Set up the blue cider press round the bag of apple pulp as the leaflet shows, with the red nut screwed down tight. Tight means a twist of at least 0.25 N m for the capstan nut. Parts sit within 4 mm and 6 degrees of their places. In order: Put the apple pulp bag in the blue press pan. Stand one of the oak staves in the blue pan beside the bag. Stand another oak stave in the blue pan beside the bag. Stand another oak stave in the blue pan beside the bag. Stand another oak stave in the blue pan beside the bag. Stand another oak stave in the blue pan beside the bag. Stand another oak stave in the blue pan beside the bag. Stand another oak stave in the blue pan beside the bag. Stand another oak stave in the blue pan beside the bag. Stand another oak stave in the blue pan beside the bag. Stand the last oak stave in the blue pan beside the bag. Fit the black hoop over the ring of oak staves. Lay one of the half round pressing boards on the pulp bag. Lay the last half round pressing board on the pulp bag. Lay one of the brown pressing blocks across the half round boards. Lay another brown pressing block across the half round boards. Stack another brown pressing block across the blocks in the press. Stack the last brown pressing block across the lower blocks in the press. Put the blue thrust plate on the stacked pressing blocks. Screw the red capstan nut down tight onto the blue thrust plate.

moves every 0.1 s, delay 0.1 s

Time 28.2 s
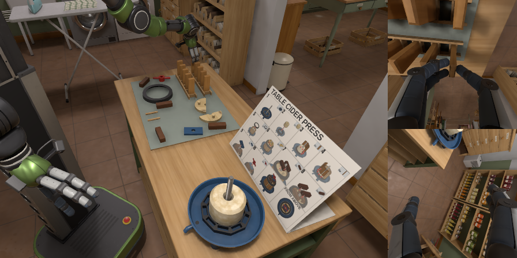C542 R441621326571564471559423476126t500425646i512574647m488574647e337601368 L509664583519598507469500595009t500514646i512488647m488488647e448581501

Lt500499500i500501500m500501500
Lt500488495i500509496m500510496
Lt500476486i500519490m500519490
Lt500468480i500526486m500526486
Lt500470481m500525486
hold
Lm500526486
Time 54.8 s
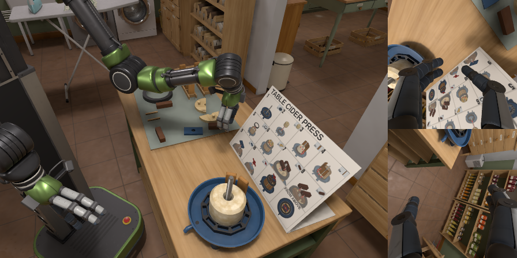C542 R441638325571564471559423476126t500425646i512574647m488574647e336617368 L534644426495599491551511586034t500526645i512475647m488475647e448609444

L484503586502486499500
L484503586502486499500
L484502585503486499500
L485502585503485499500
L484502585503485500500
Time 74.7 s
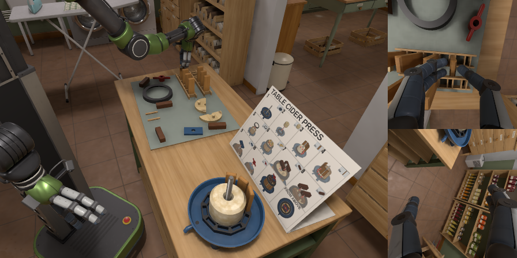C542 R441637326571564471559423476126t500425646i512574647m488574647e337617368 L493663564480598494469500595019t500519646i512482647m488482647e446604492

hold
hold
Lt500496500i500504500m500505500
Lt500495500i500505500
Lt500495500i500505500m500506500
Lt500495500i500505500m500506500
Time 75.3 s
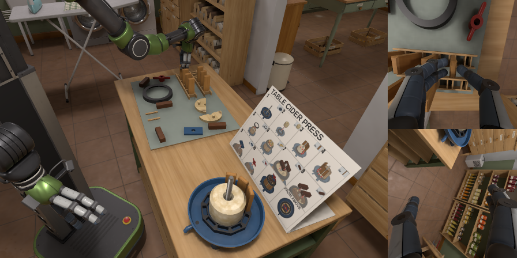C542 R441637326571564471559423476126t500425646i512574647m488574647e337617368 L493664564480598494469500595012t500515646i512485647m488486647e446603492

Lt500495500i500505500m500506500
Lt500499500i500501500m500502500
Lt500487494i500510496m500510495
Lt500475486i500519491m500520490
Lt500467478i500526485m500526485
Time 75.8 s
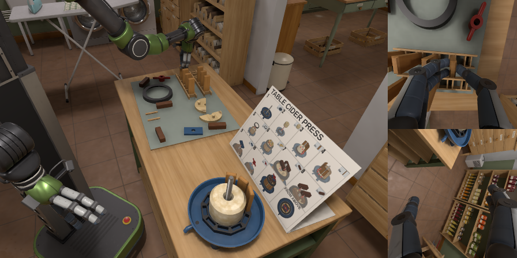C542 R441637326571564471559423476126t500425646i512574647m488574647e337617368 L493664564480598494469500595007t500513646i512488647m488489647e446603492

Lt500469480
Li500526486m500527485
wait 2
L498487500
L498475500
L499457498
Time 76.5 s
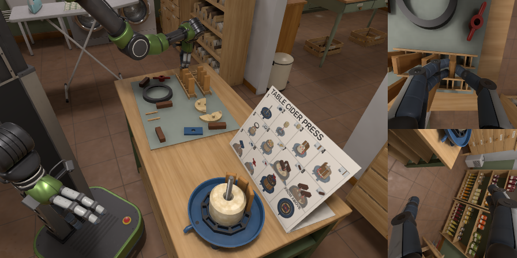C542 R441637326571564471559423476126t500425646i512574647m488574647e337617368 L493662564480598493469500595005t500511644i512489646m488489647e446604492

L500446494500502500500
L502437485500506500500
L505434474499511501500
L509439459499517501500
L512447445498522502500
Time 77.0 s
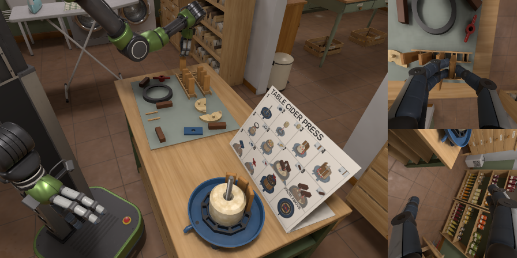C542 R441637326571564471559423476126t500425646i512574647m488574647e337617368 L494640559480598495476500597005t500511644i512489646m488489647e446605489

L515460432498526502500
L517470424498529503500
L518478419498531503500
L519483417498531502500
L519486417498530502500
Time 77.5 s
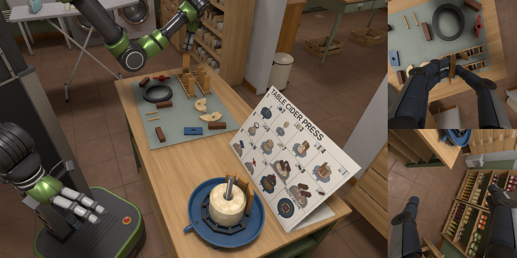C542 R441638325571564471559423476126t500425646i512574647m488574647e337617368 L501625531476597502514501599005t500511644i512489646m488489647e443610475

L519487416498528502500
L519488416499527502500
L520487416499526501500
L520488416499524501500
L520487416499523500500
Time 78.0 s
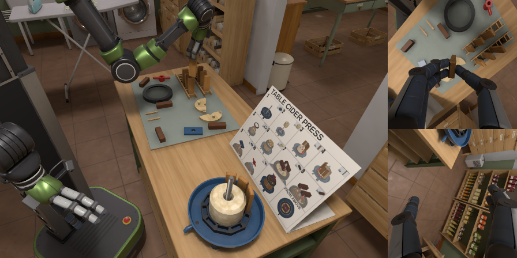C542 R441637326571564471559423476126t500425646i512574647m488574647e336617368 L508620498477597511551503586005t500511644i512489646m488489647e441613462

L520487416499522500500
L520487416499521500500
L521487417498520500500
L521487416498520500500
L521486417498519500500
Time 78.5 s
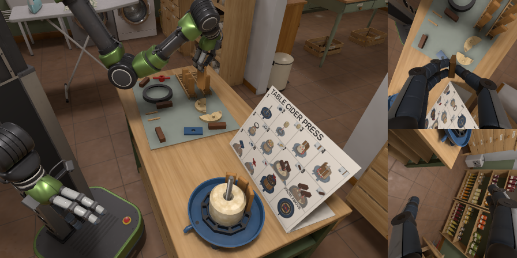C542 R441638325571564471559423476126t500425646i512574647m488574647e336617368 L516615464480597517574503567005t500511644i512489646m488489647e446611451

L520486416498519500500t500471482m500528485
L520486417498519500500
L520486417498520500500
L520486418499521500500
L520486418498521499500
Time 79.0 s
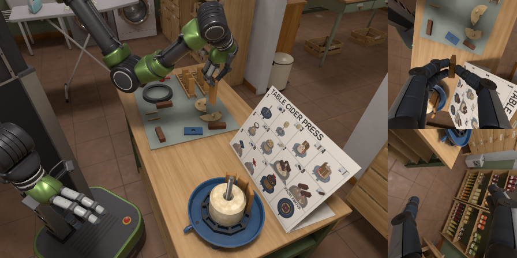C542 R441638325571564471559423476126t500425646i512574647m488574647e336617368 L525610430485597520589505544005t500511644i512489646m488489647e454605437

L520487418498522500500
L520487418498523500500
L520486418498524500500
L520486418498526500500
L520486418498527500500
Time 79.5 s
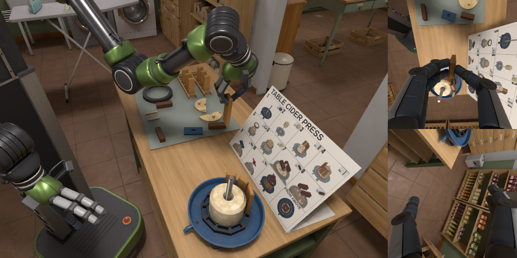C542 R441638325571564471559423476126t500425646i512574647m488574647e336617368 L533604397491597523599506514005t500511644i512489646m488489647e460594421

L520488419498529500500
L519493420498529501500
L519501423498529501500
L517514431498527501500
L515528440498524500500
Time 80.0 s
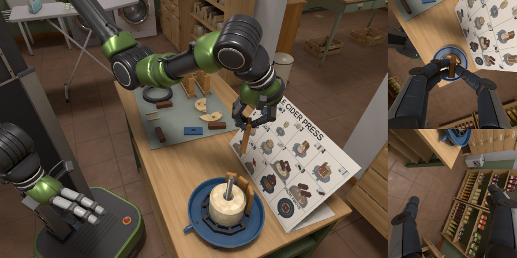C542 R441638325571564471559423476126t500425646i512574647m488574647e336617368 L541602364498597524596508474005t500511644i512489646m488489647e465580406

L512546452498520500500
L510562463498516500500
L507574475499511500500
L505578484499507500500
L502573492
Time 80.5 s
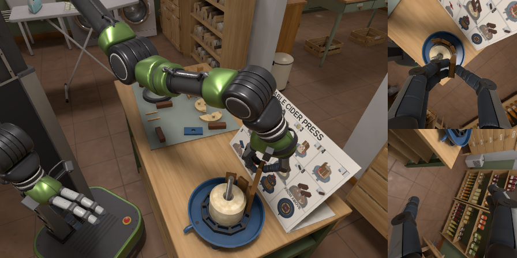C542 R441638325571564471559423476126t500425646i512574647m488574647e336617368 L545620346503597523588509453005t500511644i512489646m488489647e466574402

L500563498498502499500
L500549501
L499538502
L500522502
L499511502
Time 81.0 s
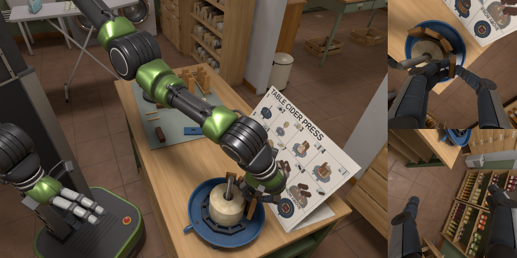C542 R441638325571564471559423476126t500425646i512574647m488574647e336617368 L546646344504597522586508449005t500511644i512489646m488489647e468567399

L499503502
L498500502500500500500t500471483i500527485m500528484
hold
hold
hold
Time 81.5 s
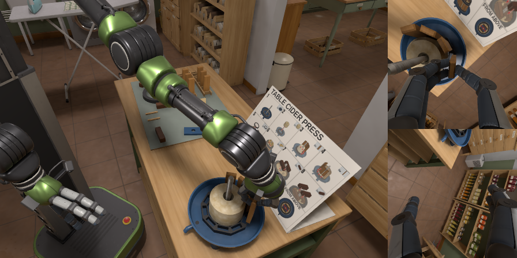C542 R441638325571564471559423476126t500425646i512574647m488574647e336617368 L546648344504597522586508449005t500511644i512489646m488489647e469565398

hold
hold
L499486502
L498476503499501500500
hold
L497493504499502500500
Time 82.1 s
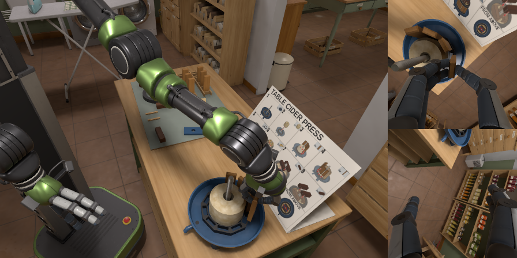C542 R441638325571564471559423476126t500425646i512574647m488574647e336617368 L546643344504598521586508449005t500511644i512489646m488489647e467572401

L498509503
L499519502
L499517501
hold
hold
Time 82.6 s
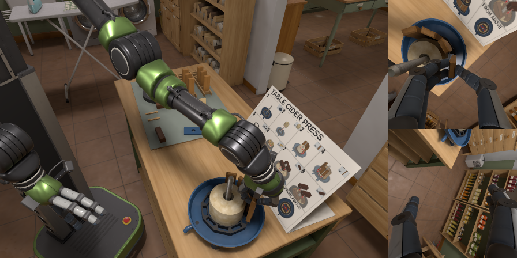C542 R441638325571564471559423476126t500425646i512574647m488574647e336617368 L546648344504598521585508448005t500511644i512489646m488489647e468570400

hold
hold
hold
hold
hold
hold
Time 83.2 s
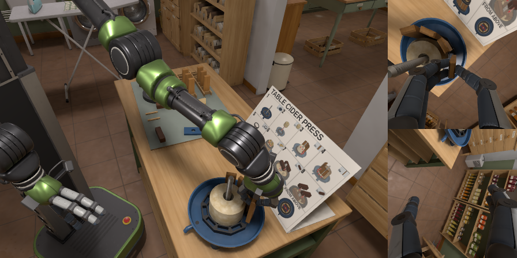C542 R441638325571564471559423476126t500425646i512574647m488574647e336617368 L546648344504598521585507448005t500511644i512489646m488489647e468570400

L498498503t500472484m500529483
L498498504
hold
hold
hold
hold
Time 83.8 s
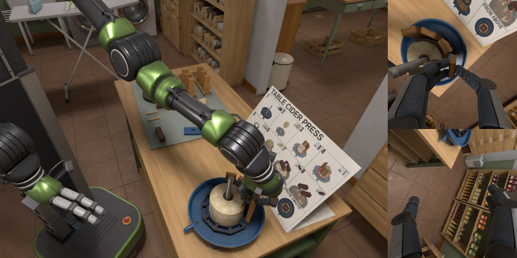C542 R441638325571564471559423476126t500425646i512574647m488574647e336617368 L546648345504598521585507448005t500511644i512489646m488489647e467571401

L499487502
L499476502
L498479502
L498492502
L498509502
L499519501
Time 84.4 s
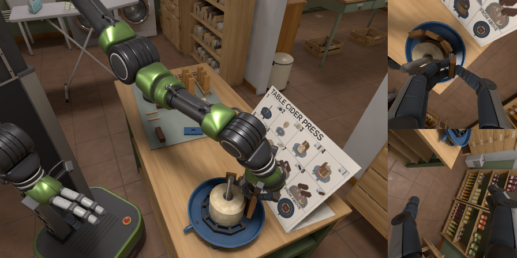C542 R441637325571564471559423476126t500425646i512574647m488574647e336617368 L546643345504598521585507448005t500511644i512489646m488489647e466574402

L499517501
hold
hold
hold
hold
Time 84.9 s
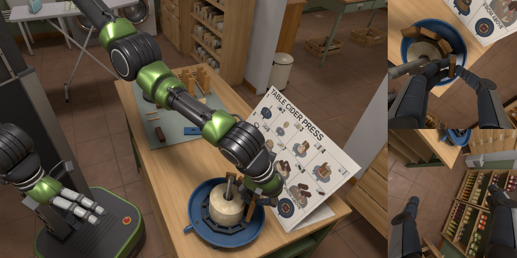C542 R441638325571564471559423476126t500425646i512574647m488574647e336617368 L546648345504598521585508448005t500511644i512489646m488489647e467571401

hold
hold
L499486502
L498476502
hold
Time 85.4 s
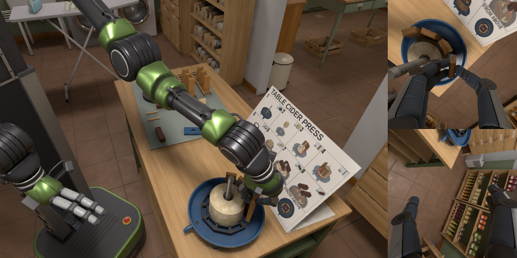C542 R441638325571564471559423476126t500425646i512574647m488574647e336617368 L546646345504598521585507448005t500511644i512489646m488489647e467572401

L498492502
L498509501
L499519501
L499517501
L499509501
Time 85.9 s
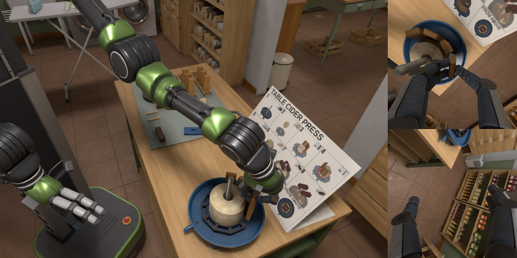C542 R441638325571564471559423476126t500425646i512574647m488574647e336617368 L546647345504598521585508448005t500511644i512489646m488489647e467572401

hold
hold
hold
hold
hold
L499490502
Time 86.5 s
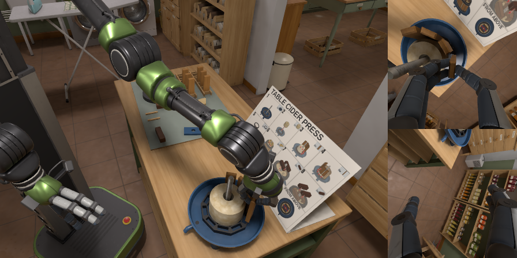C542 R441638325571564471559423476126t500425646i512574647m488574647e336617368 L546648345504598521585507448005t500511644i512489646m488489647e467572401

L499480502
L498474502
L498477502
L498492501
L499509501
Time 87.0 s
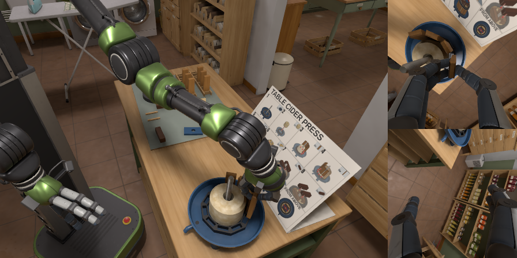C542 R441638325571564471559423476126t500425646i512574647m488574647e336617368 L546641345505598521585507448005t500511644i512489646m488489647e466575402

L499519501
L499521501t500473485
L499515501
hold
hold
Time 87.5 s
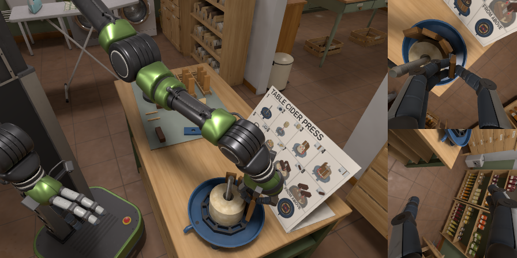C542 R441638325571564471559423476126t500425646i512574647m488574647e336617368 L546648345504598521585508448005t500511644i512489646m488489646e467571401

L498499502
hold
hold
hold
L499486502
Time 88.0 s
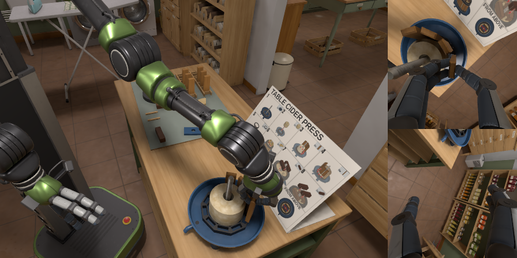C542 R441638325571564471559423476126t500425646i512574647m488574647e336617368 L546648345504598521585507448005t500511644i512489646m488489646e467572401

L499476502500499499500
hold
L498491502
L498509502500500500500
L498518501
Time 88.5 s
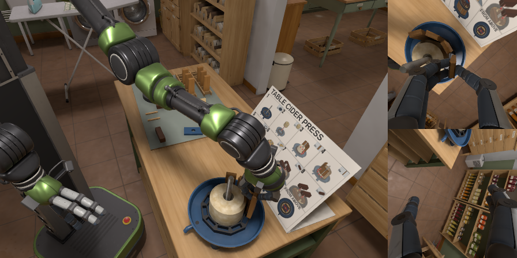C542 R441637325571564471559423476126t500425646i512574647m488574647e336617368 L546643345505598521585507448005t500511644i512489646m488489646e466575402

L499517501
hold
hold
hold
hold
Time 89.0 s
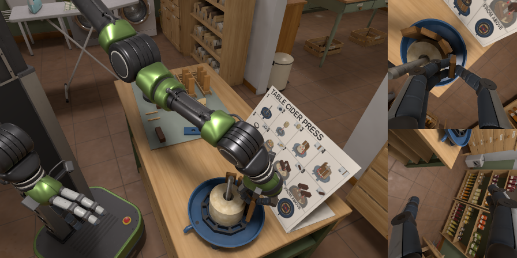C542 R441638325571564471559423476126t500425646i512574647m488574647e336617368 L546648345505598521585507448005t500511644i512489646m488489646e467573401

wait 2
L498489501
L499480501
L498475501
L499477502
L498493502
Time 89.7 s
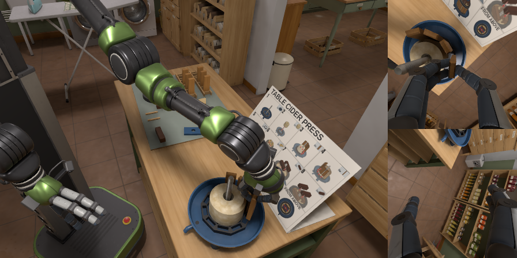C542 R441638325571564471559423476126t500425646i512574647m488574647e336617368 L546643345505598521585506448005t500511644i512489646m488489646e465576402

L499508502
L499519501
L499521501
L499515501
hold
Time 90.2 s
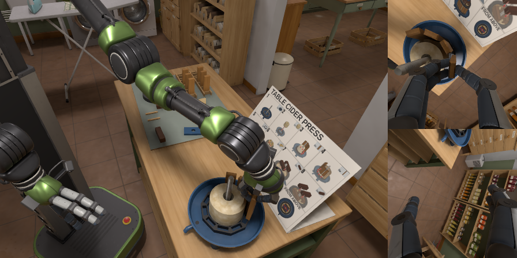C542 R441638325571564471559423476126t500425646i512574647m488574647e336617368 L546647345505598521585507448005t500511644i512489646m488489646e467573401

hold
Li500528484m500530482
hold
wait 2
L498489502
L498480502
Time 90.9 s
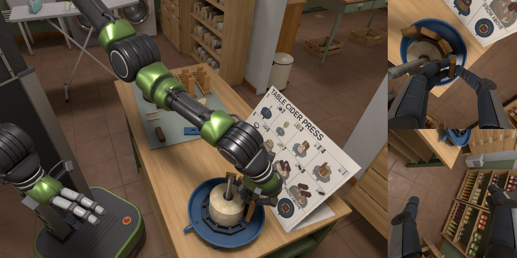C542 R441638325571564471559423476126t500425646i512574647m488574647e336617368 L546648345505598521585507448005t500511645i512489646m488489646e467573401

L498475502
L499477502
L499493502
L499508501
L499520501
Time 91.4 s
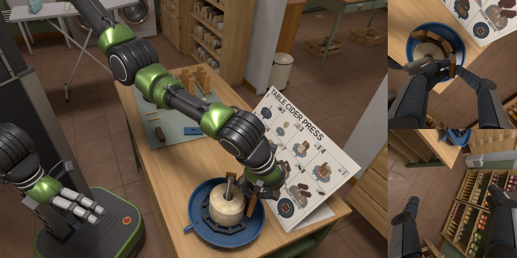C542 R441637325571564471559423476126t500425646i512574647m488574647e336617368 L546641345505598521585507448005t500511645i512489646m488489646e465575402

L499521501
L498515501
hold
hold
hold
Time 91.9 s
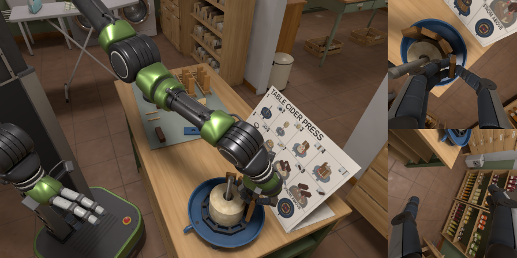C542 R441638325571564471559423476126t500425646i512574647m488574647e336617368 L546648345505598521585507448005t500511645i512489646m488489646e467573401

L499499502
hold
hold
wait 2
L498486501
L498476501
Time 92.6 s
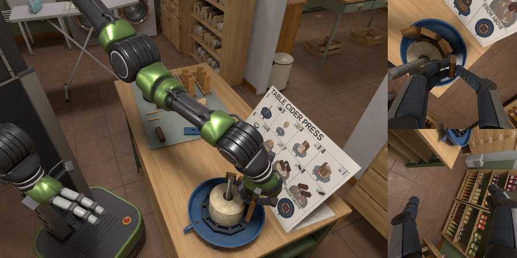C542 R441638325571564471559423476126t500425646i512574647m488574647e336617368 L546648345505598521585507448005t500511645i512489646m488489646e466573401

L499478501499501500500
L499491502
L499509502
L499518501
L499517501t500473486
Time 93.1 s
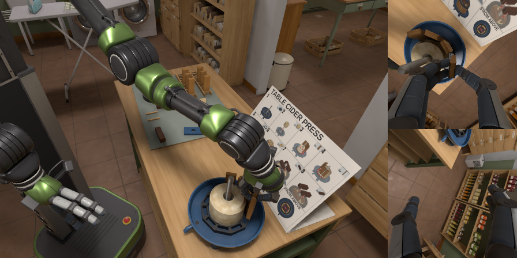C542 R441638325571564471559423476126t500425646i512574647m488574647e336617368 L546645345505598520585506447005t500511645i512489646m488489646e466575402

hold
hold
L498499502500500499500
hold
hold
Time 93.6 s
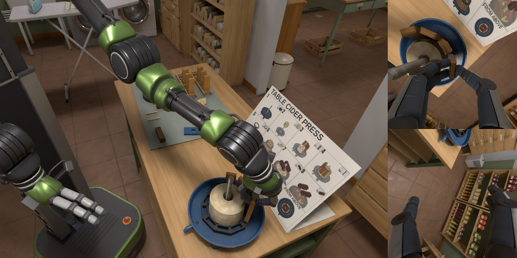C542 R441638325571564471559423476126t500425646i512574647m488574647e336617368 L546648345505598520585506447005t500512645i512489646m488490646e466574402

hold
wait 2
L496502503499500498500
L492505505499500497500
L491511506499500497500
L494514504
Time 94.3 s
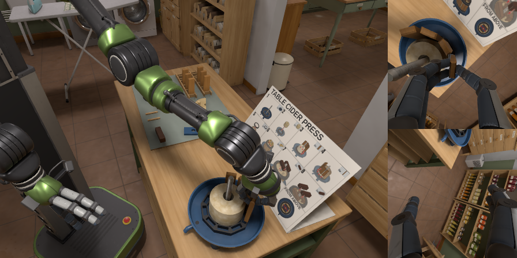C542 R441638325571564471559423476126t500425646i512574647m488574647e336617368 L545649346507598520585504447005t500512645i512489646m488490646e463580404

L497516502
L498515501
L499510501
hold
hold
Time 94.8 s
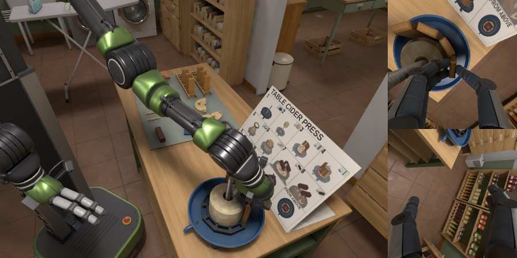C542 R441638325571564471559423476126t500425646i512574647m488574647e336617368 L544655346509598519585503447005t500512645i512489646m488490646e464579403

L498502502
hold
hold
hold
L498501502t500485494i500514494m500515493
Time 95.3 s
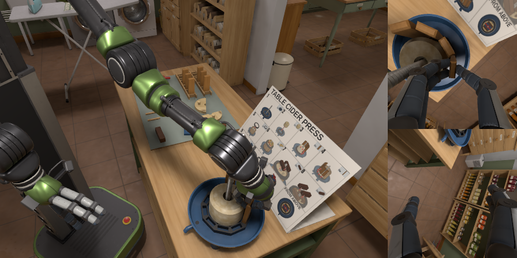C542 R441638325571564471559423476126t500425646i512574647m488574647e336617368 L544655346509598519585503447005t500512645i512489646m488490646e464578403

L499501502501500501500t500499500i500501500m500501500
L499501502501500502500t500501500i500499500m500499500
L500501501t500503500i500498500m500498500
L501500500501500503500t500503499i500497499m500497499
L502496500t500508500i500492500m500491500
L501485500501500502500t500512500i500488500m500487500
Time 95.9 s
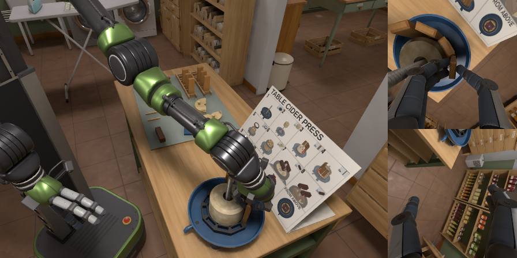C542 R441638325571564471559423476126t500425646i512574647m488574647e336617368 L544656346507598520585505447011t500516645i512487646m488487646e466575402

L499474502t500510500
L498460506500499500500t500505500
L497451512500497500500
L495450524499493500500
L494455537499488500500
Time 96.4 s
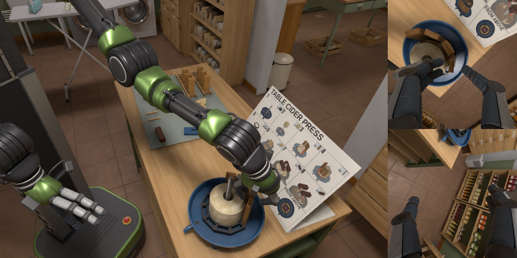C542 R441638325571564471559423476126t500425646i512574647m488574647e336617368 L544643347505598521586506449034t500526645i512475646m488475646e463581405

L491467556499482500500
L490478571498477500500
L488490582498474500500
L487498587498472500500
L487503588498471500500
